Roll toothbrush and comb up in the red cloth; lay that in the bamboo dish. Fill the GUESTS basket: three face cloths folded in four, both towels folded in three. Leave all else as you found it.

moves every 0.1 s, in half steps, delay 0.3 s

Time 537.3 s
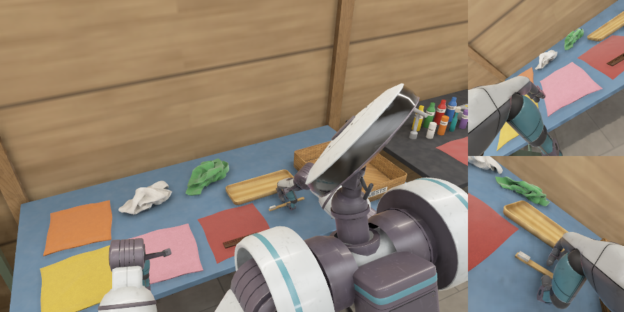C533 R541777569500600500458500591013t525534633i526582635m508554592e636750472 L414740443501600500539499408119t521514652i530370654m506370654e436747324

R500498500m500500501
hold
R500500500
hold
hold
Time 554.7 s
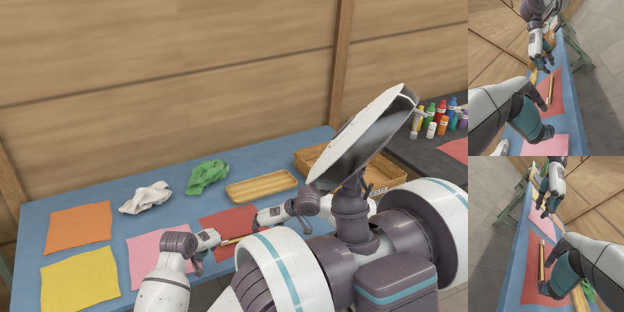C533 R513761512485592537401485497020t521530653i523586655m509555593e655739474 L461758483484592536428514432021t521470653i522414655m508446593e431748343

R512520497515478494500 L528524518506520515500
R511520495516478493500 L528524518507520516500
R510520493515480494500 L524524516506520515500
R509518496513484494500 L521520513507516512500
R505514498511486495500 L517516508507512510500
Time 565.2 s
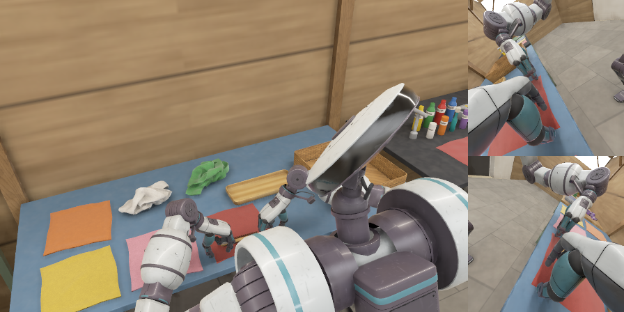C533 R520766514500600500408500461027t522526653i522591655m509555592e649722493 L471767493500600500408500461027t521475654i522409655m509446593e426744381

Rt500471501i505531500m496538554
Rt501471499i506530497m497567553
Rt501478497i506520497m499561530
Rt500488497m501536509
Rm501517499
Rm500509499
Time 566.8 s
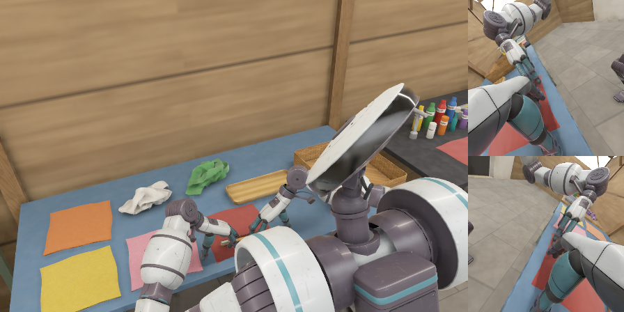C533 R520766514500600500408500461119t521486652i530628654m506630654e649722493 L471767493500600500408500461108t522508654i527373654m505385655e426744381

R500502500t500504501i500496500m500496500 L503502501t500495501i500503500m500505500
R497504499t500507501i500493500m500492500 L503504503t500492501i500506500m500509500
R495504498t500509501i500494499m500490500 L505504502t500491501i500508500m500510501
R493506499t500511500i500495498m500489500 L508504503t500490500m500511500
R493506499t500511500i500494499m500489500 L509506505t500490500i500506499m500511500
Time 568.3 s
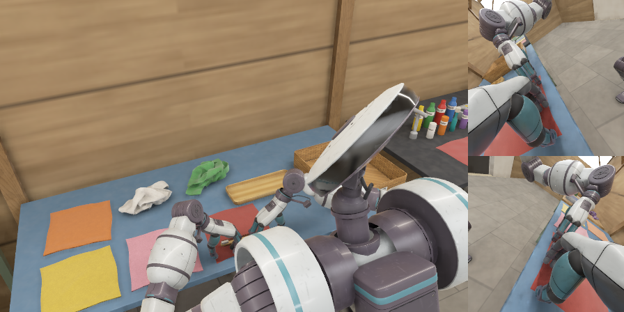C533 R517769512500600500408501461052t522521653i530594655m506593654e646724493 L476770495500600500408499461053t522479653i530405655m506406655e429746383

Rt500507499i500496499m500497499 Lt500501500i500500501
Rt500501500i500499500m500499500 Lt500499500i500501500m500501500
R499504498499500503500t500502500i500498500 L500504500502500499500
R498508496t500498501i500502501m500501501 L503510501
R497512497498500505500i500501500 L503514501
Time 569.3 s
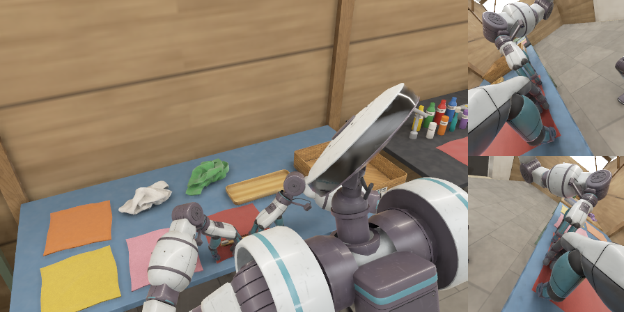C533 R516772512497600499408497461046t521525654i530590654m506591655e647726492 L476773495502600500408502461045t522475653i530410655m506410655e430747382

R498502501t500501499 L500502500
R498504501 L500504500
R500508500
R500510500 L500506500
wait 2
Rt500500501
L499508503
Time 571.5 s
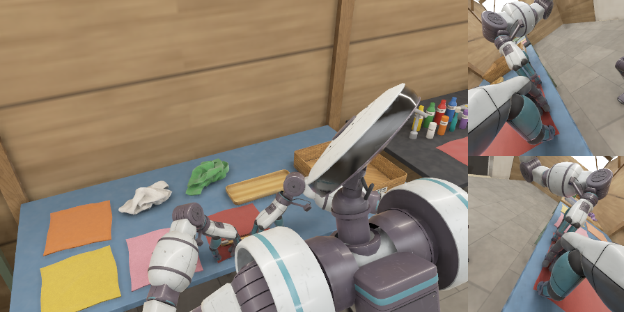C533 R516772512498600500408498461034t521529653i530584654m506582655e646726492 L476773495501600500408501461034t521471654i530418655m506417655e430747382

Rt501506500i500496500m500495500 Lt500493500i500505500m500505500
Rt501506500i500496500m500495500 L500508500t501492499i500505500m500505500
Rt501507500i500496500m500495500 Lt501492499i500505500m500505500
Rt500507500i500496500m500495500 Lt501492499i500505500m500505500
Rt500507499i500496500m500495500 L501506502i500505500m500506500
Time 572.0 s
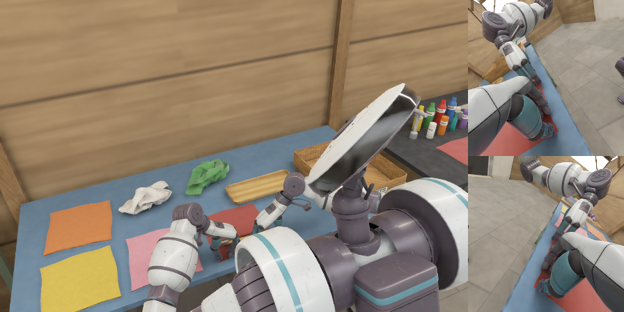C533 R516772512498600500408498461022t521534654i530578654m506574655e646726492 L476773495501600500408501461020t521466654i530425655m506425655e430747382

Rt500507499i500495500m500495500 Lt500494500i500506500m500506500
Rt500507499i500495500m500495500 Lt500494500i500506500m500506500
Ri500495500m500494500 L501508502t500494500i500506500m500506500
Rt501505500i500495500m500494500 Lt500493499i500506499m500506499
Rt501505500i500495500 Lt500492499
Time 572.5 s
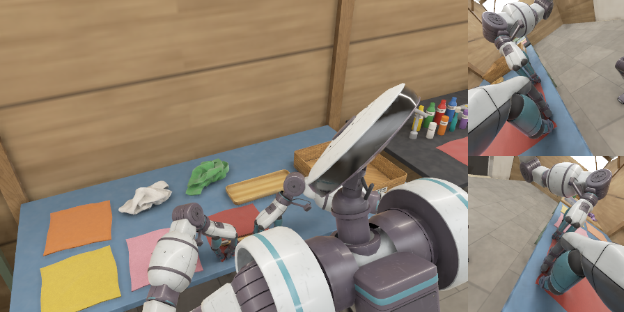C533 R516772512497600499408497461007t521541653i530572655m506567655e646726492 L476773495501600501408501461006t521459654i530433655m506433655e430747382

Rt501505500i500495500 Lt500492499
R500510500t501507499i500494499m500499499 L501506502
Rt501504499m500498499 Lt500492499
Rt502517495i499489496m501494497 Lt500492499
Rt504529489i499482492m501490495 L500508500
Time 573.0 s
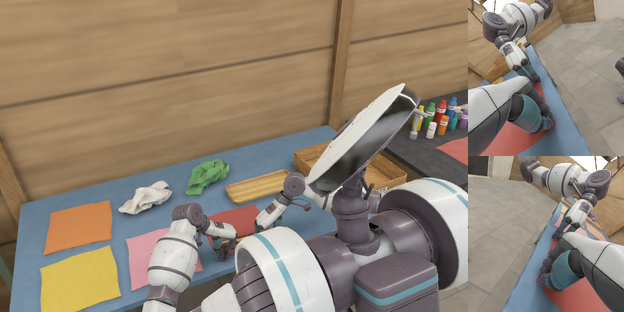C533 R516772512497600499408497461000t521545654i530565655m506561655e646726492 L476773495501600501408501461000t521453654i530438655m506439654e430747382

Rt505536484i499478489m501488493 Lt502483494i499512496m501505498
L501508502t504471488i499520492m501509496
Lt505464483i498525488m501511494
hold
R498508501
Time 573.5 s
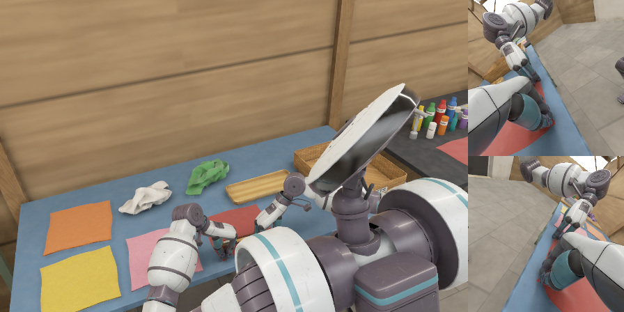C533 R516772512497600499408497461000t521548653i530562654m505559654e646726492 L476773495501600501408501461000t521450654i530438655m506440654e430747382

hold
hold
R500504500 L501502502
R498500501501500497500 L501498502500500500500
R498494501 L501492502499500503500
R498486501501498497500 L499486503
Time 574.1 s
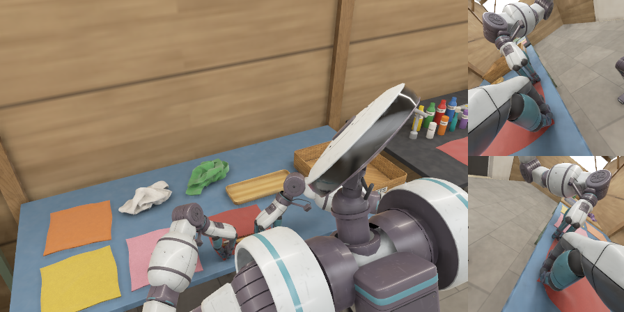C533 R516772512497600499408497461000t521549653i529562654m504558653e646726492 L476773495502600501408502461000t520448653i531438655m505442653e430747382

R499482503498498496500 L499482503497500499500
R498482505494500496500 L499482503495500498500
R497484508489502496500 L496484506489500496500
R496484511484500494500 L496484511486500493500t501500500i499498500m501494501
R494486511483500492500 L497486512483500492500
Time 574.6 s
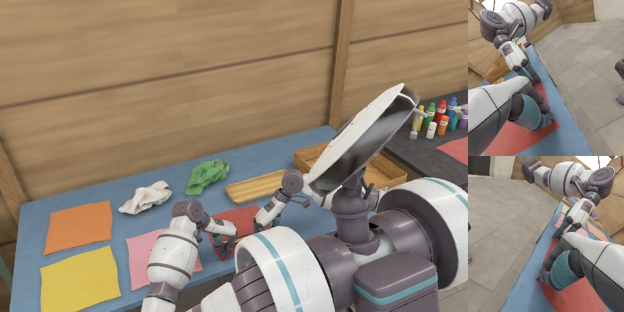C533 R516769512500600499408499460000t521549653i529563654m505558653e645725493 L476770496501600499408501461000t520448653i531438655m505442653e429746384

R496488511483500492500 L494488511482500493500t501500500i499498500
R497490508486500493500 L495492509484500494500t501493498i499505498m500500499
R497494508489500494500 L497494508489500496500t502485495i499510496m500504498
R497498503492500497500 L500496504493500499500t503483494i499511495
Li500512495
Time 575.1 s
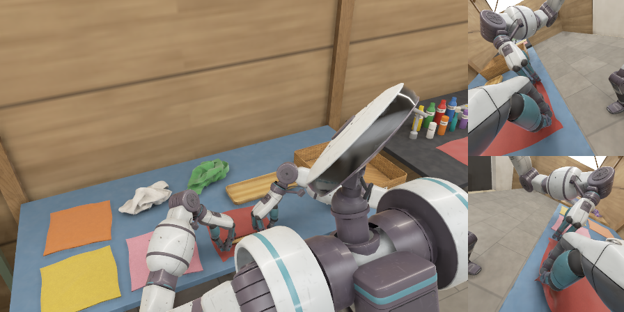C533 R515765514506599485408499461000t521549653i529563654m505558653e639724497 L475766498507599485408501461000t520449653i530435655m506436654e429744392

Li500511496
Lt503483493i499512495m500504498
R500500500 Lt503485494i499511495
Lt503486495i499510496m501503499
L500502500t504482493i499514495m501505498
L499504498t504479492i498515494
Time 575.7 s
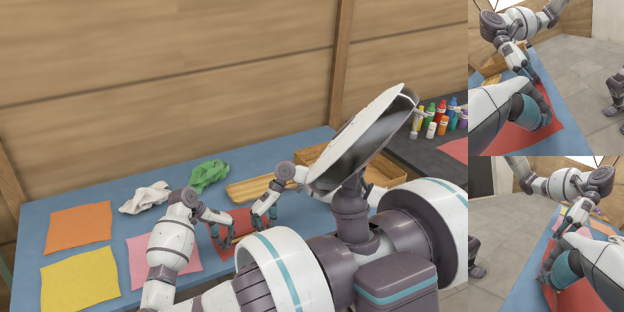C533 R515764515508598481408499461000t521549653i529563654m504558653e636723498 L475765498508598481408500461000t520446653i530435655m506438653e430742396

Lt503483494i499513495m500504498
Lt503488496i500509496m500502499
Lt503491497i500507497m500501499
hold
Lt503487495i499510496m500503498
Lt503484494i499513495m501504498
Lt503483494m501505498
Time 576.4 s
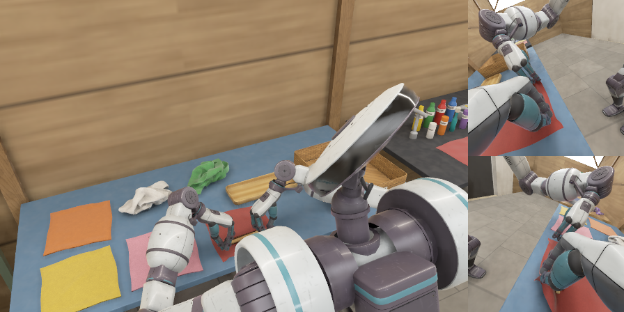C533 R515764515508598481408499461000t521549653i529563654m504558653e636723498 L475765498508598481408500461000t520447653i530435655m506437654e429743396

Lt503483493
Lt503484494m500504498
Lt503487495i499511496m500503498
Lt503486495
L503500501502500499500t503492497i500506497m500499500
L506500499504500500500t502510501i500490500m500490501
L508500499508500503500t503519501i500480501m500476502
L510502498511500504500t502526501i500476500
L512504497511500504500t500523501i500481500m500485500
L512506497511500504500t499514500i500490499m500490499
L513510499511500506500
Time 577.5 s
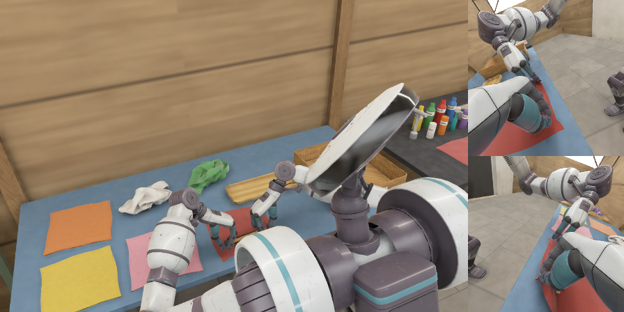C533 R515764515508598481408499461000t521549653i529563654m505558653e636723498 L476765498507598484408500461006t522453653i530427655m506427654e430743394

L513512499512500503500
L511518500512500501500
L508522499510500502500
L506522499507500501500
L504518500504500500500
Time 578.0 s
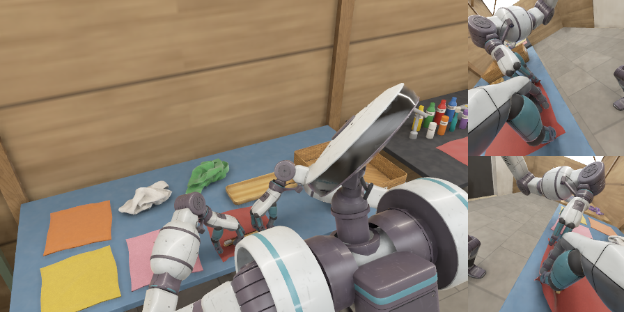C533 R515764515508598481408499461000t521549653i529563654m505558653e636723498 L479768498503600495408501461047t521476654i530408655m506408654e430745390

L504510498
L502502499
hold
hold
hold
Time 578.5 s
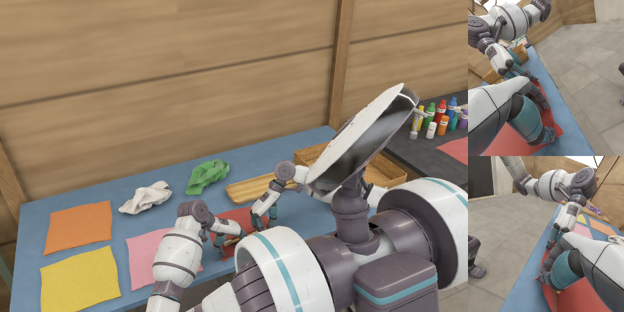C533 R515764515508598481408499461000t521549653i529563654m505558653e636723498 L481772498502600500408502461048t521476654i530408655m506408654e432747386

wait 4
L498508501502500499500
L498514501
L500512500
R500500500 L500512500
L500510500
L500508500
Lt500501500
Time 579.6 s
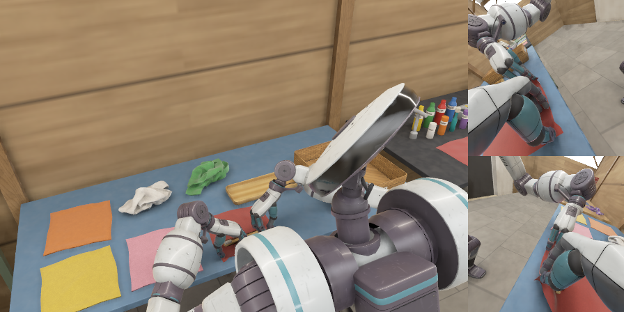C533 R515764515508598481408499461000t521549653i529563654m505558653e636723498 L481773498502600501408502461048t521476653i530408655m506408654e432748386

hold
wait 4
L500508500498500501500
L501508502499500503500
hold
hold
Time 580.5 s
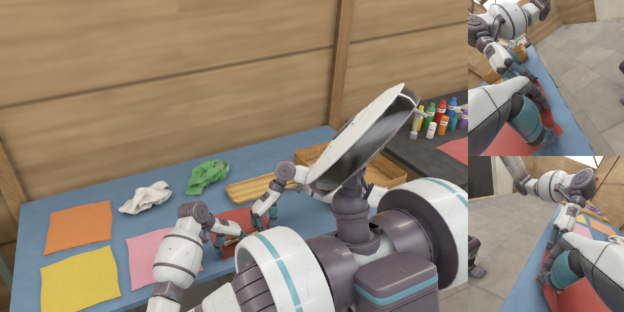C533 R515764515508598481408499461000t521549653i529563654m505558653e636723498 L481773498502600501408502461048t521476653i530408655m506408654e432748386

hold
Lt500496500i500504500m500504500
Lt500495500
Li500505500m500505500
Lt500495500i500505500m500505500
L500508500t500495500
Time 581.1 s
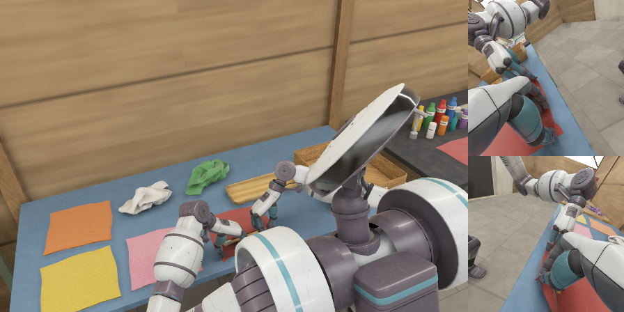C533 R515764515508598481408499461000t521549653i529563654m505558653e636723498 L481773499500600500408500461048t522476653i530408654m506408654e432747387

Lt500495500i500504500
Lt500494500
Lt500490498i500506498m500503499
Lt501479495i500514496m500507498
Lt502470491i500520494m500510497
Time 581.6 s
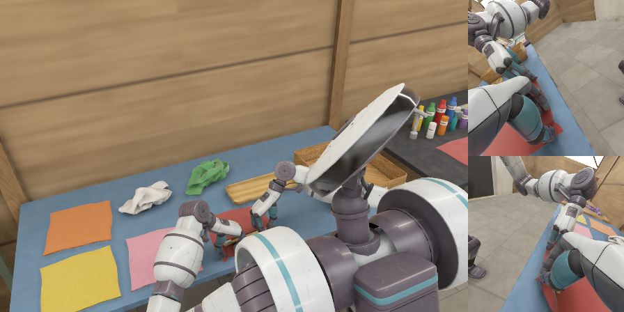C533 R515764515508598481408499461000t521549653i529563654m504558653e636723498 L481773499500600500408500461039t522474654i530413655m506415654e432747387

Lt503471490i500520494m500509497
Lt502482493i499518495m500507498
L495506498t501491497i499517495m500506499
L497506499t501491498i499515496m500505500
Li500516495m500506499
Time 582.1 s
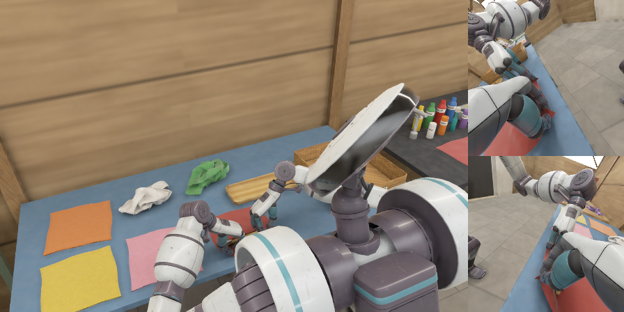C533 R514764515507598480408499461000t521549653i529563654m504558653e636723498 L481774499501600500408501461000t523444646i530426652m506426651e432748387

Li500515495
Lt501495499i500513496m501505499
Lt500500501i500510498m501503500
Lt500503502i500507498m500502500
Lt501492498i499514496m500506499
L497508497t502482493i499519493m500509497
Lt502481492i499519493
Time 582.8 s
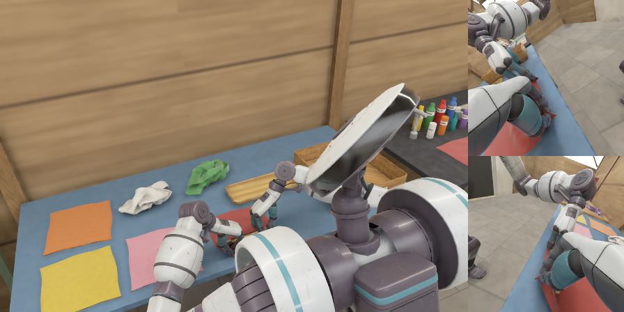C533 R514764515507598481408499461000t521549653i529563654m504559653e636723498 L481774499501600501408501461000t523446648i530428654m506429653e432748386

Lt503480491i499520492m501509496
Lt503479491
Li499521492m501509497
Lm500510496
Lt503478490
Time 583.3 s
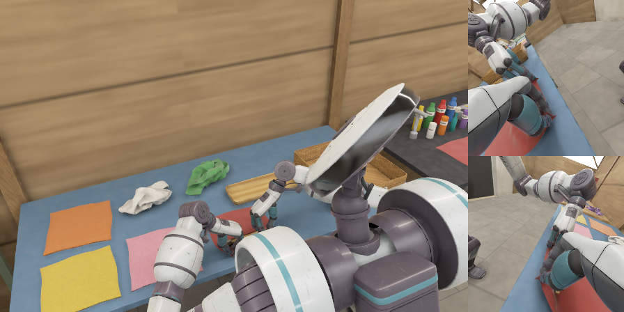C533 R514764515507598480408499461000t521549653i529563654m504559654e636723498 L481774499501600501408501461000t522447650i529430654m506431653e432748386

Lt503477490i500522491m501510496
hold
hold
Lt504476489m501510495
Li502522490
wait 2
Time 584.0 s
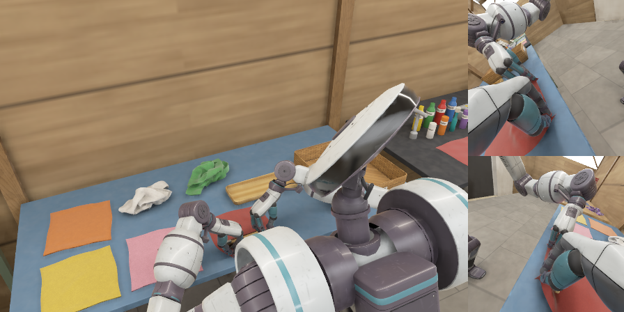C533 R514764514507598481408499461000t521549653i529563654m504559654e636723498 L481773499501600501408501461000t521447650i527431654m506432654e432748386

L496506500496500502500
R502500504 L496500500
R501498506 L496490502494498501500
L497482503491498500500
R500498504 L496480506488500499500
R501498506499500498500 L494480507487500495500
R501498506497502497500 L493482510484500494500
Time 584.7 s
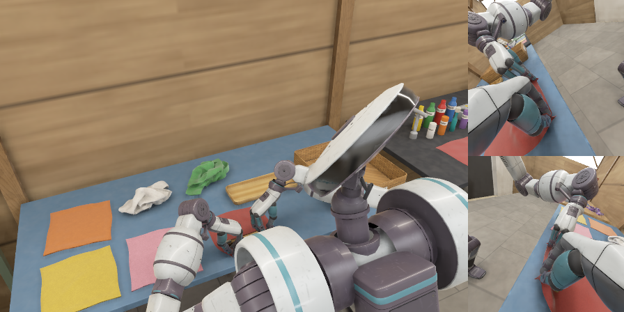C533 R514764515507598480408499461000t521549653i529563654m504559654e636723498 L481772499501600497408500461000t521447650i527431654m507432654e432747388

R501498506497502497500 L493486510484500494500
R501500506497500497500 L494488511484500494500
R501498506496500495500 L494490511484500494500
R501498508494500496500 L492490512484500494500
R500498509494500496500 L492492512484500494500
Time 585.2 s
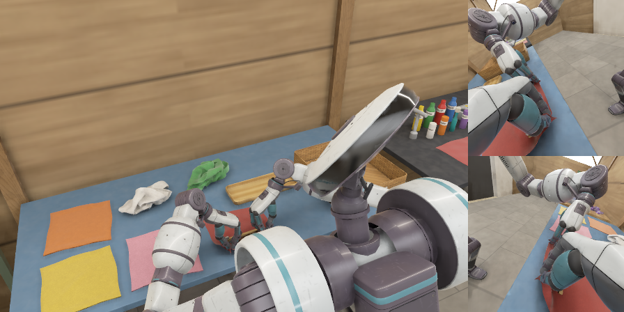C533 R514763516509597478408500461000t521549653i529563654m504559654e635723499 L480767501506599484408500461000t521447650i527431654m507432654e432744396

R499498512491500495500 L491494515485500496500
R498498514491502495500 L489496516485500496500
R496498517489502494500 L488496518484500494500
R496498521486500493500 L488498518484500494500
R493500525486500493500 L489498520487500495500
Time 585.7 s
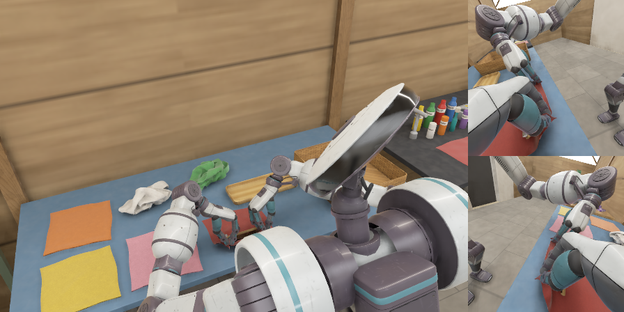C533 R514762518512595472408500461000t521549653i529563654m504559654e631722500 L478765504512595471408499461000t521447650i527431654m507432654e433741405

R493500525486500493500 L491500519487500495500i502522491e497480532
R496498521486500493500 L490498517488500497500e489474529
R495498518488500492500 L489498516490500498500e491474524
R496498515491500495500 L494500511492500497500e497482519
R499498512494500496500 L494500507495500498500
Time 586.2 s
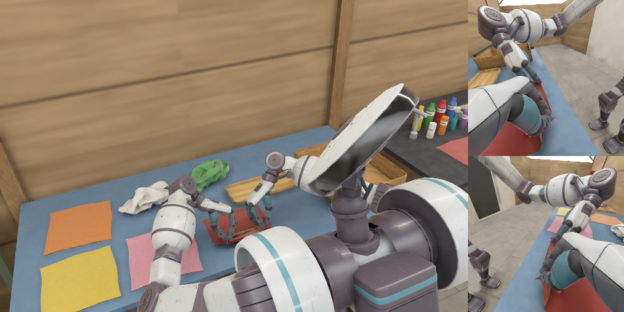C533 R512761523517590460408500461000t521550653i529563654m504559654e623721503 L476764508518589458408500461000t521447650i528431654m507433654e434738414

hold
L498500501
hold
hold
hold
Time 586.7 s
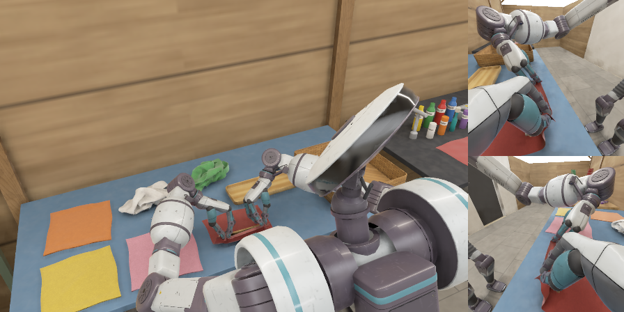C533 R511761526519587454408500461000t521550653i529563654m504559654e617720505 L475763511520586454408500461000t521447650i529432654m507433653e433734419

hold
hold
hold
hold
hold
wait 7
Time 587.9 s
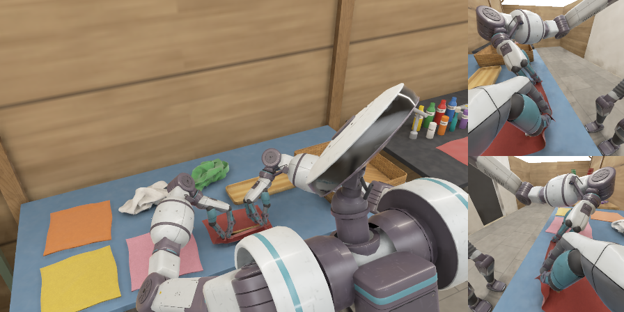C533 R511761526519587454408500461000t521550653i529563654m504559654e617720505 L475763511520587454408500461000t521447650i529432654m507433653e434734419

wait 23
R500502504497500497500 L495502504496500500500
R498504510491500495500 L495502509492500497500e495482518
R493506514489500494500 L494504516489500496500e493476525
R492508517487500495500 L493506518487500495500e501474532
R492508517486500493500 L494506520485500496500e507476536
R490506517486500493500 L494504522485500496500m500510496e508474538
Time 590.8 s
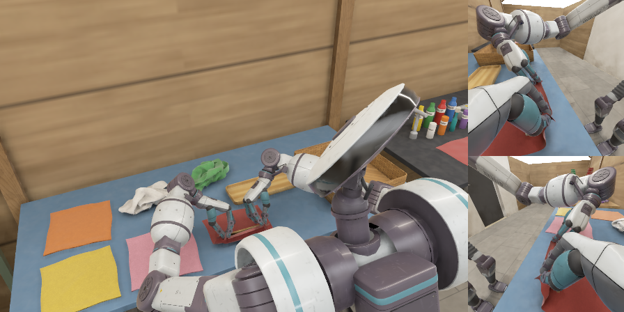C533 R511761527521585452408500461000t521550653i529563654m504559654e615720505 L475763511521585451408500461000t521447650i529432654m507433653e433732421

R493508518485500491500 L494508520486500493500e511474539
R491506519485500491500 L492508521486500493500t504475489e513472540
R491506519486500493500 L492506521487500495500i500522490
R492512517486500493500 L492508521485500496500
R493508518486500493500 L492508521484500494500
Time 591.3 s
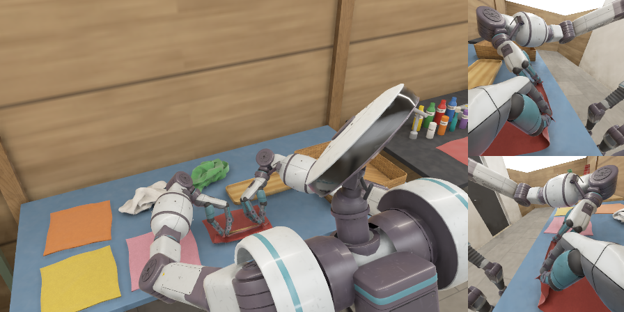C533 R509763531525576440408500461000t521550653i529563654m504559654e604719507 L473765516525576440408500461000t521447650i529432654m506434653e435725431

R491508519486500493500 L492508521484502494500m500510495
R491512519486500493500 L494512520485502496500
R491512519486500493500 L494512520487500495500
R490510522486498493500 L492512521487500495500
R491512519488498492500 L495510518489502496500
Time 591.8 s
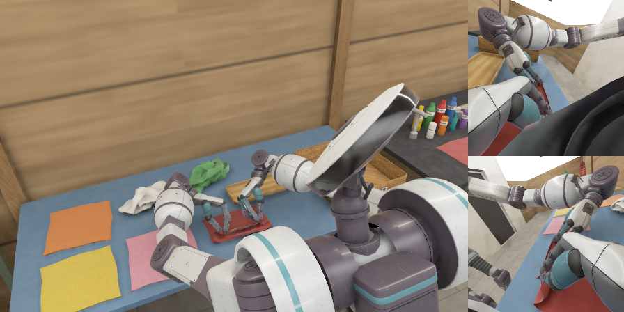C533 R506764535529565430408500462000t520550652i529563654m504559654e589716507 L471766522530565430408500461000t521447651i529432654m506434654e443718444

R492510512491498495500 L498506510496502500500t504474488
R497506508497500497500 L497504503499502503500
Re444470492
Le499494503
Le493500499
